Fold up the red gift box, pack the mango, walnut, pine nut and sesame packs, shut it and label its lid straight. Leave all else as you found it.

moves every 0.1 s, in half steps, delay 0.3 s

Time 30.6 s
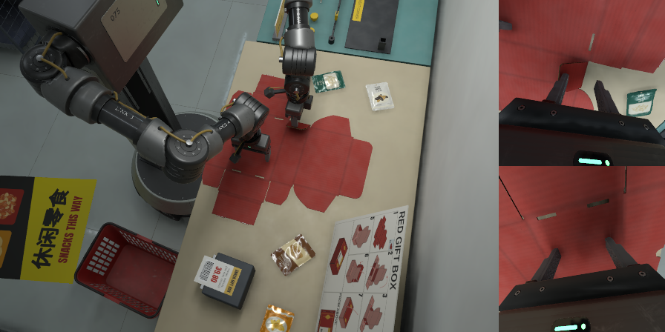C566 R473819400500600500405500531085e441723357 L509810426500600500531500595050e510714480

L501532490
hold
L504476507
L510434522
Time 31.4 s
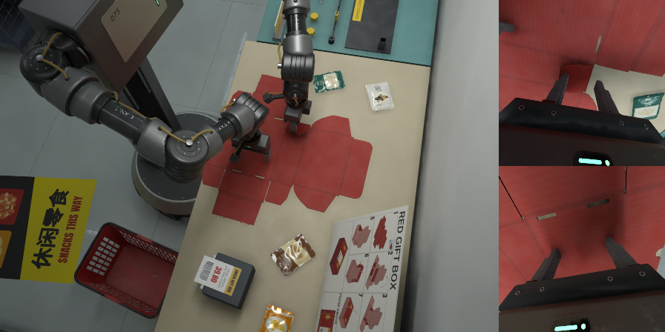C566 R473819400500600500405500531085e441723357 L509806428500600500531500595050e512712483

L503498505
hold
hold
hold
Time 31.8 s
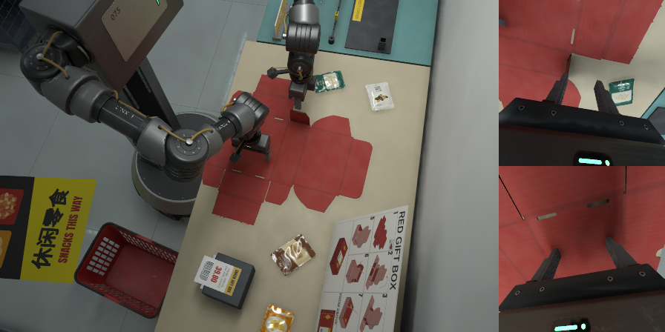C566 R473819400500600499405500531085e441723357 L512798437500600500531500595050e516707493

hold
L506504498
L506504498
hold
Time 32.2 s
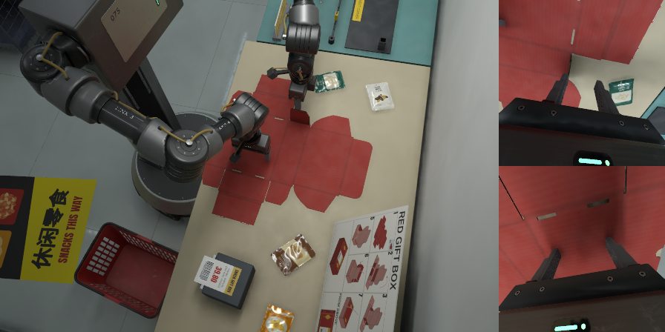C566 R473819400500600499405500531085e441723357 L512798437500600500531500595050e516707493

hold
L488508544e511494538
L471512586e519482572
L456516615e520484592
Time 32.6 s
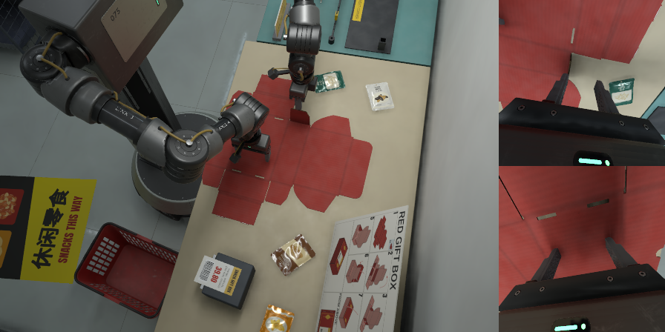C566 R473819400500600499405500531085e441723357 L513798437500600500531500595050e516707493

L445518608
L426528587
L409534565
L397538547
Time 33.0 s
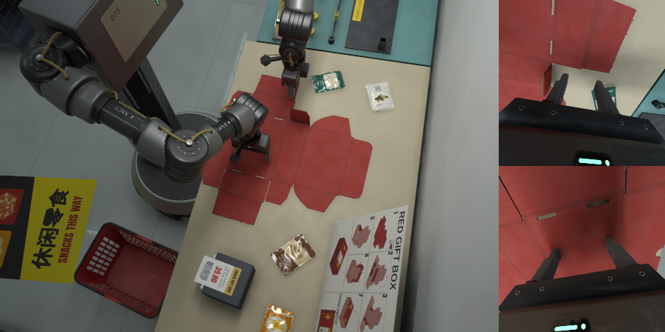C566 R473819400500600499405500531085e441723357 L505801456501600500531500595050e519705508

L392538540
L396538535
L409538529e486548461
L437546520e485548469
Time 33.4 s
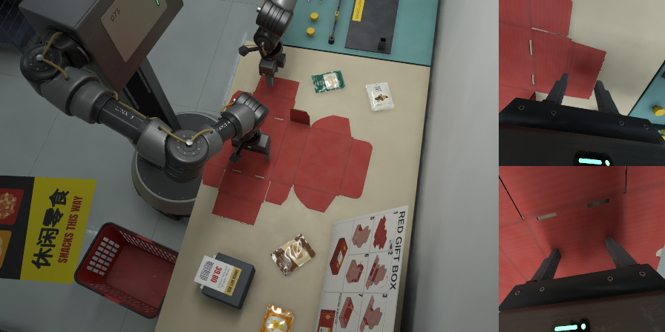C566 R473819400500600499405500531085e441723357 L485808467500600500531500595050e519713511

L468552509
L489546502
L498530494
L499514488
